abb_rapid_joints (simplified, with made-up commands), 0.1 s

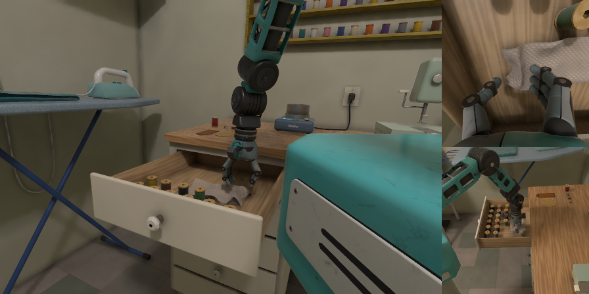R joints -8 69 88 -2 22 -44, 544 85 691, 2 3 -100, 60 80 3, 45, tips 0 -30 122, 19 29 123, 0 30 123, -19 30 123. Camera -28 276 936, 95 -21 -24, -21 -98 4
MoveAbsJ [-8.4,68.8,88.5,-1.5,21.7,-44.1], v10, fine, tool0;
g_MoveTo 44.9;
Set_thumb [0.0,-30.2,121.9];
Set_index [19.3,29.0,123.3];
Set_middle [0.0,29.5,123.1];
Set_ring [-19.3,29.8,123.3];

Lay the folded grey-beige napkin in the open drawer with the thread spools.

MoveAbsJ [-8.4,65.1,90.4,-1.5,23.5,-44.1], v200, fine, tool0;
g_MoveTo 45.1;
Set_thumb [0.0,-30.1,121.7];
Set_index [19.3,29.0,123.5];
Set_middle [0.0,29.9,123.1];
